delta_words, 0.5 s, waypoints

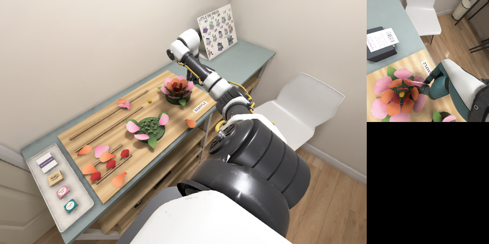R 41 512 658, -39 89 22, 88 43 -19, 0, tips 18 29 124, 18 41 122, 6 45 64, -10 43 57, -22 42 51. Base. Head -53 53. Camera 691, 0 80 60, 100 0 0

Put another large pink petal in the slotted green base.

R left 1 near 1 tipaway 0t502508498i500498499m500500500r500500500l500500500 B499640460
